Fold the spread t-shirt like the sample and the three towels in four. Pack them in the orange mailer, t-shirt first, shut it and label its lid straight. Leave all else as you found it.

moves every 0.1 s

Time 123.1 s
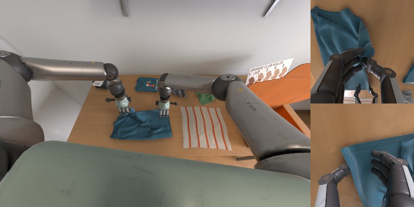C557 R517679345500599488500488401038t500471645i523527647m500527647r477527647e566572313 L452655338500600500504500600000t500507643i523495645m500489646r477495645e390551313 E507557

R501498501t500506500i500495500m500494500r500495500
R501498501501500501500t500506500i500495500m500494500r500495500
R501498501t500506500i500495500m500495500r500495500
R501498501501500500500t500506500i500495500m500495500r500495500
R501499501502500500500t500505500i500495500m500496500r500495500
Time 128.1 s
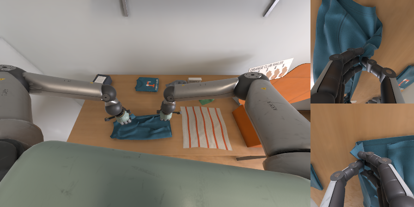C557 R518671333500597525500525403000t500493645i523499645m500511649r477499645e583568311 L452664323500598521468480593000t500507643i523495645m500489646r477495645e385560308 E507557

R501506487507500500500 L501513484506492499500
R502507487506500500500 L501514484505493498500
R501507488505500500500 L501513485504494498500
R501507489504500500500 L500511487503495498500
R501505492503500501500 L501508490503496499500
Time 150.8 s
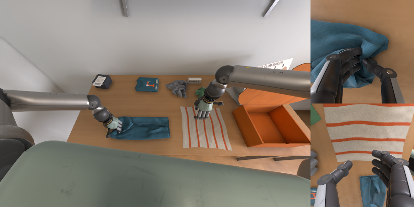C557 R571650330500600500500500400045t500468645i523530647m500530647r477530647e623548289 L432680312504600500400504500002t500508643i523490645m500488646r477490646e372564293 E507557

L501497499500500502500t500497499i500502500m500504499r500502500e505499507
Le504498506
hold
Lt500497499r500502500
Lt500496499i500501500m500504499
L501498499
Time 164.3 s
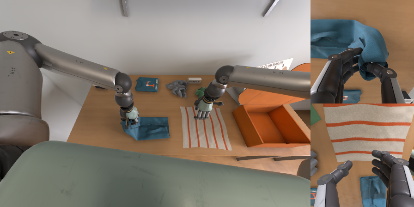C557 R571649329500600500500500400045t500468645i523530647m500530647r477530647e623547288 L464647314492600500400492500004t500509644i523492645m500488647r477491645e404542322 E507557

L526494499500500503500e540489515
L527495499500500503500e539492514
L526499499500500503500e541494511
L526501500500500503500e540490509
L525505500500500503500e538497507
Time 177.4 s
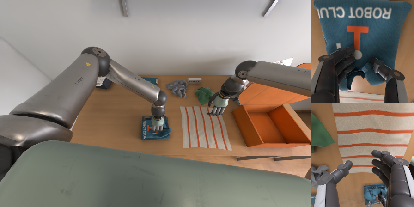C557 R593647334500600500500500400045t500468645i523530647m500530647r477530647e630545279 L504675316500600500500500600033t500526645i523475647m500475647r477475647e447558331 E507557

L504499499t500501500i500499500m500499500r500499500
L503499499t500504500i500496500m500496500r500496500
L503499499t500501500i500499500m500499500r500499500
L503499498t500504500i500496500m500496500r500496500
L502499498t500507500i500494500m500494500r500494500
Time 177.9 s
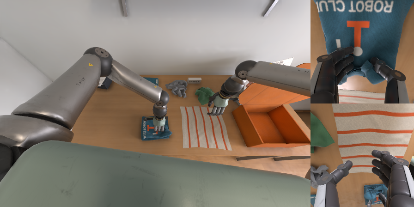C557 R593647334500600500500500400045t500468645i523530647m500530647r477530647e630545279 L506675316499600500500500600040t500530645i523472647m500472647r477471647e449558330 E507557

L501499499t500510500i500491500m500491500r500491500
Lt500510500i500490500m500490500r500491500
Li500493500
hold
hold
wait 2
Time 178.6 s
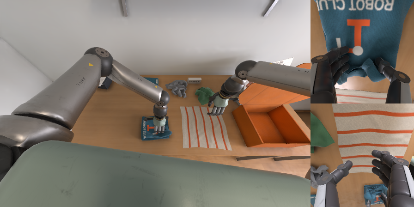C557 R593647334500600500500500400045t500468645i523530647m500530647r477530647e630545279 L507675316500600500500500600061t500540645i523461647m500461647r477462647e449558330 E507557

Lr500499500
Lt500502500i500498500m500499500r500498500
L500500499t500503500i500497500m500497500r500496500
L502500499t500502500i500499500m500499500r500498500
L503499499t500505500i500496500m500496500r500496500
L503499499t500502500i500499500m500499500r500499500
L504499499t500505500i500495500m500495500r500496500
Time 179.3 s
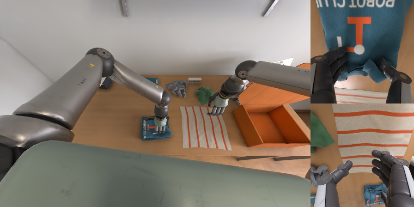C557 R593647334500600500500500400045t500468645i523530647m500530647r477530647e630545279 L508675316499600500500500600068t500544645i523458647m500458647r477458647e451559330 E507557

L504499499t500502500i500498500m500498500r500499500
L503499499t500505500i500495500m500495500r500495500
L503499499t500502500i500498500m500499500r500498500
L503500499t500505500i500495500m500495500r500495500
L503500499t500502500i500498500m500498500r500498500
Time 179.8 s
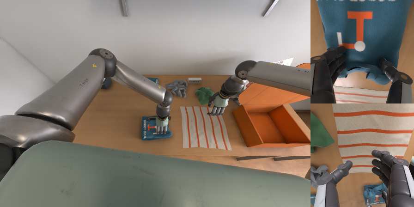C557 R593647334500600500500500400045t500468645i523530647m500530647r477530647e630545279 L511675316499600500500500600077t500548645i523453647m500453647r477454647e453559330 E507557

L503500499t500505500i500495500m500495500r500495500
L503499499t500502500i500499500m500498500r500498500
L503499499t500505500i500496500m500495500r500495500
L503500499t500502500i500499500m500499500r500499500
L503500499t500505500i500495500m500496500r500496500
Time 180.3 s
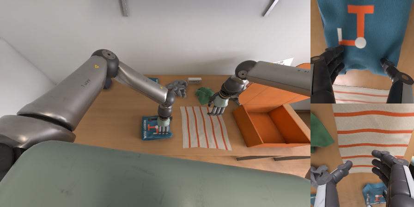C557 R593647334500600500500500400045t500468645i523530647m500530647r477530647e630545279 L513675316500600500500500600085t500552646i523450647m500449647r477449647e455560330 E507557

L504500499t500502499i500498499m500499499r500499499
L504500498t500505499i500495499m500496499r500496499
L504500498t500501500i500499500m500499500r500499500
L505500499t500504500i500496500m500496500r500495500
L506500499t500501500i500500501m500499500r500499500
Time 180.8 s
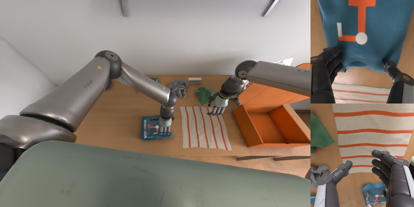C557 R593647334500600500500500400045t500468645i523530647m500530647r477530647e630545279 L516676316499600500500500600093t500556645i523445646m500446647r477445647e457560329 E507557

L508500498t500503500i500497500m500497500r500497500
L509501498t500501500i500499500m500499500r500499500
L510501499t500505500i500496500m500496500r500496500
L510500499t500502500i500499500m500499500r500499500
L508500499t500505500i500496500m500496500r500496500
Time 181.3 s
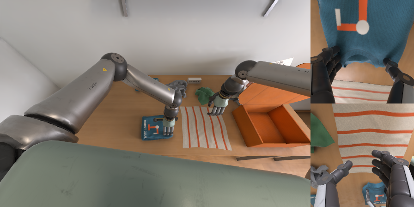C557 R593647334500600500500500400045t500468645i523530647m500530647r477530647e630545279 L522676315499600500500500600098t500559645i523443647m500443647r477443647e462562328 E507557

L505499499500500499500t500501500i500499500m500499500r500499500e505498499
L502491499t500504500i500496500m500496500r500496500
L500481500t500501500i500499500m500499500r500499500
L498474499t500504500i500496500m500496500r500496500
L498471499t500501500i500499500m500499500r500499500
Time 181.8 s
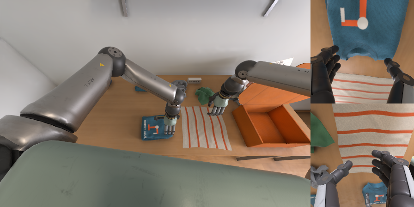C557 R592647334500600500500500400045t500468645i523530647m500530647r477530647e630545279 L522668315500600500500500600106t500562645i523439647m500439647r477439647e462557328 E507557

L497471500t500504500i500496500m500496500r500496500
L495474501t500501500i500499500m500499500r500499500
L491476503t500504500i500496500m500496500r500496500
L486478505t500501500i500500499m500500499r500499500
L482480507
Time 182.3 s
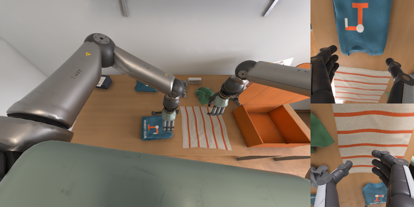C557 R592647334499600500500500400045t500468645i523530647m500530647r477530647e630545279 L518655317500600500500500600111t500566645i523436647m500437647r477436647e456548330 E507557

L478482508t500497500i500501500m500501500r500501500e479483502
L473484510t500498500i500501500
L471487511t500495501i500503501m500502501r500501501
L470490512t500499500i500502500m500502500r500501500
L471493512t500497500i500505500m500504500r500504500
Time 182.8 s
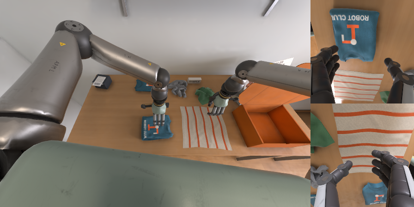C557 R593647334500600500500500400045t500468645i523530647m500530647r477530647e630545279 L504648324500600500500500600106t500562645i523439647m500439647r477437647e441540331 E507557

L476497509m500504500
L482498506t500497500r500503500
L490499503t500501500m500499500r500499500
Lt500497500i500503500m500502500r500501500
Lt500500499i500501500m500501499r500502499
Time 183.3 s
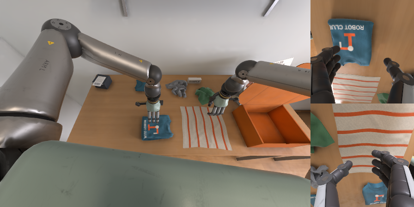C557 R593647334500600500500500400045t500468645i523530647m500530647r477530647e630545279 L498647327500600500500500600101t500560645i523443646m500442647r477440647e433539330 E507557

Lt500499500i500501500m500501500r500501500
hold
R502500497 L498500499t500499500m500501500r500502500
R506501495 L497500498500501500500t500497500i500502500m500503500
R509502493 L497501497t500499500m500501500r500500499
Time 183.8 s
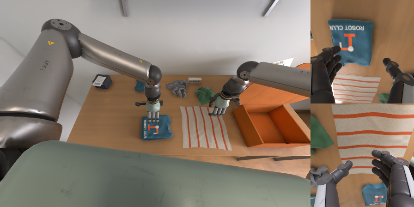C557 R595648333500600500500500400045t500468645i523530647m500530647r477530647e631545278 L497647326500600500501500600097t500558645i523444646m500444647r477443647e433539330 E507557

R512503491t500499500i500501500m500501500r500501500 L497502497500502500500t500497500i500504500m500503500r500502500
R515505489 L496502497500502500500t500496500i500504500m500505500r500505500
R516505489 L495502497500502500500i500505500
R516505489i500501500m500501500r500501500 L495502497500502500500i500504500m500505500r500505500
R517505489t500499500i500501500m500501500r500501500 L495503497500503500500t500497500i500505500m500505500r500505500
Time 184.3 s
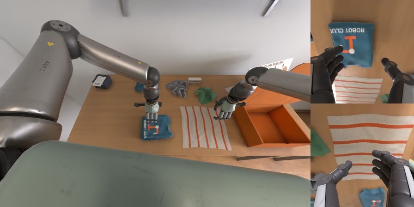C557 R604651328499600500500500400046t500467645i523531647m500531647r477531647e635547271 L496649325500600500504500600088t500555645i523450646m500449647r477448647e432540330 E507557

R517505489 L495503497i500504500m500505500r500505500
R516505489t500499500i500501500m500501500r500501500 L495502496500502500500t500496500i500505500m500505500r500505500
R516505489 L495502496500503500500t500496500i500505500m500505500r500505500
R516505489t500499500i500501500m500501500r500501500 L495502497t500495500i500505500m500505500r500505500
R516505489i500501500 L495502497500502500500t500492500i500505500m500505500r500505500
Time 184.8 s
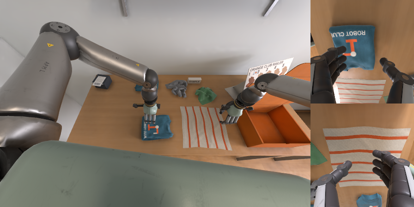C557 R613654323500600500500500400048t500466645i523532647m500532647r477532647e639549264 L493651324500600500509500600076t500550645i523457646m500456647r477455646e430540330 E507557

R517505488 L495503497500502500500t500495500i500505500m500505500r500505500
R515504489 L495503497500502500500t500493500m500504500r500505500
R513503491t500499500i500501500m500501500r500501500e503499493 L495502497500502500500t500497500i500504500m500504500r500505500
R510502493e502499496 L496501498t500497500
R507501495e502500498 L497501498500501499500t500496500
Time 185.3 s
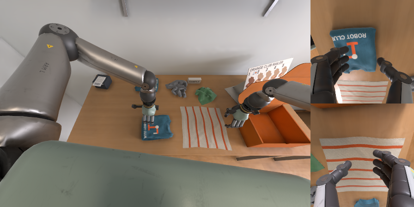C557 R620657318500600500500500400049t500466645i523533647m500533647r477533647e641549258 L492652323499600500512500599065t500544645i523462646m500461647r477461646e429541330 E507557

R503501497 Lt500495500
Lt500498500i500501500m500501500r500501500
Lt500495500i500503500m500504500r500504500
Lt500499500i500500501m500501500r500501500
Lt500499500i500499500
Li500499500m500498500
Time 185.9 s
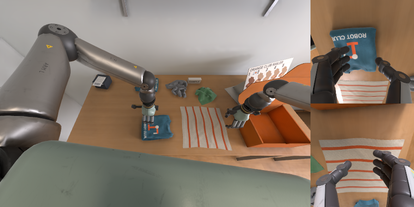C557 R621657318500600500500500400050t500466645i523533647m500533647r477533647e641549257 L491652323500600500512500599059t500540645i523463647m500463647r477463647e428542330 E507557

R498499498 Lr500499500 B500499500
R497499498 Lm500499500 B500498501
R496499499 B500497501
R496499499 B500496501
R496499498 B501495501
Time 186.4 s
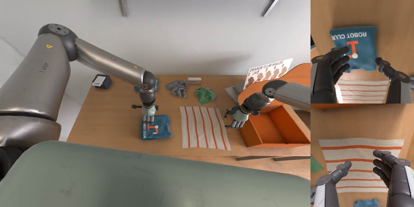C557 R620657317500600500500500400050t500466645i523533647m500533647r477533647e641549257 L492652323500600500512500599060t500540645i523463647m500462647r477463647e428542330 E507557

R495499498 B501495501
R494499499 B500494501
R492498498 B500493501
R492498497 B501492502
R492499498500501500500 B501492502
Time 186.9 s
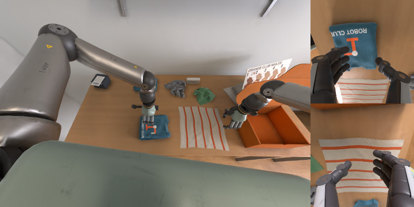C557 R617657317500600500500500400050t500466645i523533647m500533647r477533647e641549258 L492652323500600500512500599060t500540645i523463647m500462647r477463647e428542330 E507557

R492499499 B500491502
R491499498 B500490502
R490499497 B501490503
R490499497500501500500 B501489503
R489499498 B501488503
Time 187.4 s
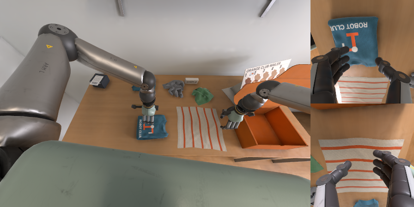C557 R612657316500600500498500400050t500466645i523533647m500533647r477533647e640550259 L492652323500600500512500599060t500540645i523463647m500462647r477463647e428542330 E507557

R488499498 B501488503
R488499497 B501487503
R488499497500501500500 B501486503
R487499497 B501486503
R487499497 B501486503
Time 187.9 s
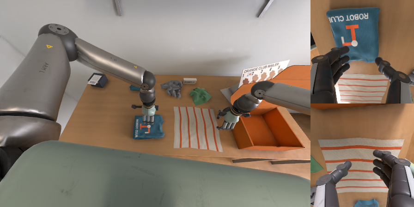C557 R607657315500600500498500400050t500466645i523533647m500533647r477533647e640550261 L492652323500600500512500599060t500540645i523463647m500462647r477463647e429542330 E507557

R487498498 B501486503
R486498498500501500500 B501485503
R485499497 B501484504
R486499497500501500500 B501484504
R486499497e496498510 B501484504
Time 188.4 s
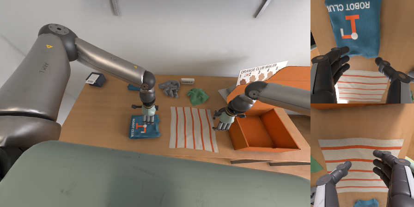C557 R599657314500600499496499400050t500466645i523533647m500533647r477533647e638551264 L492652323500600500512500599060t500540645i523463647m500462647r477463647e428542330 E507557

R485499497 B501483504
R484499498501501499500 B501483504
R485499497 B501483503
R485499497500501500500 B502483504
R484499498 B502483504
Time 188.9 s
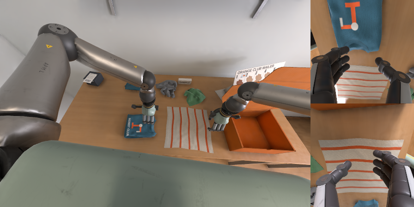C557 R591657314500600500494500400050t500466645i523533647m500533647r477533647e636550268 L492652323500600500512500599060t500540645i523463647m500462647r477463647e428541330 E507557

R484499498500501500500 B501483504
R484499497 B501483504
R484499497500501500500 B501483504
R485499497 B501482504
R485499497 B501482504
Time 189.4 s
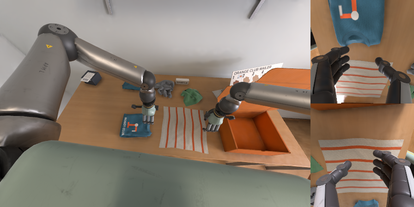C557 R583657313500600500493500400050t500466645i523533647m500533647r477533647e633551273 L492652323500600500512500599060t500540645i523463647m500462647r477463647e428541330 E507557

R485499498500501500500 B501483504
R485499498 B501484504
R485499498 B501484504
R485499498500501500500 B501484503
R485499498e492498512 B501484503
